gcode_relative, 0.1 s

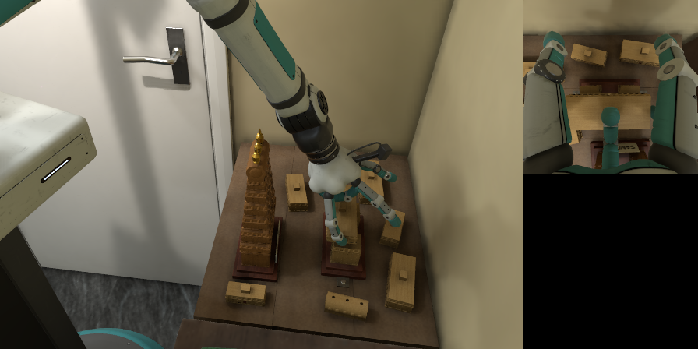R 539 451 119, 44 13 -89, -52 -77 -37, 116, tips 0 -101 142, 93 -30 143, 44 61 146, 12 -17 93, -79 -27 145. Base. Camera 623 -163 753, -31 67 -67, 91 42 0

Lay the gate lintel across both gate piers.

G91 G1 X3.8 Y0.7 Z-1.0 A0.0 B0.0 C0.0 S100.8
